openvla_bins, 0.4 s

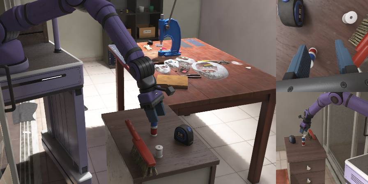R 71 89 1162, 30 93 22, -51 35 -78, 47. Camera 1481, 1 -91 -41

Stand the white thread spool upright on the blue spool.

132 182 88 131 143 139 107
